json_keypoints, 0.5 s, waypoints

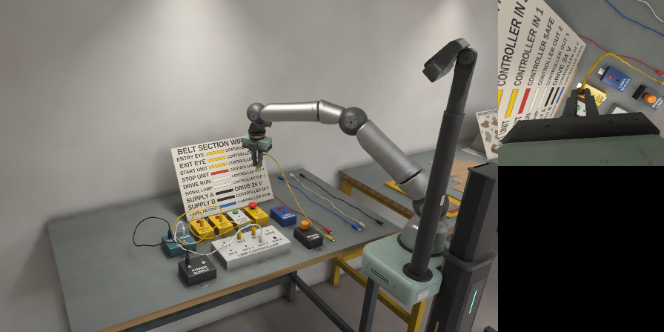R 605 346 218, 8 -11 -99, -84 -54 -1, 13. Base. Camera -738 1179 882, 79 -47 -39, -50 -87 3
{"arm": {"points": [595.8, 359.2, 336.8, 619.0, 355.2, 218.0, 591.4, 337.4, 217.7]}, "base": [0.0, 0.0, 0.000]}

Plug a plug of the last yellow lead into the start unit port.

{"arm": {"points": [492.8, 463.3, 325.1, 551.3, 449.2, 220.4, 539.3, 425.6, 220.3]}, "base": [0.0, 0.2, 0.000]}
